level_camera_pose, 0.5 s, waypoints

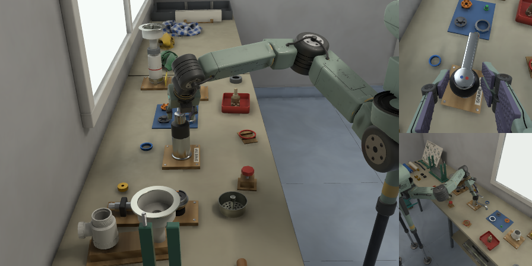R -70 570 1114, -14 78 61, 98 0 22, 52. Base. Camera 738, -1 50 87, 100 2 0
R482643529486578561598500522052 B500500500

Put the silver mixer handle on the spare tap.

R482637528486578561598500522052
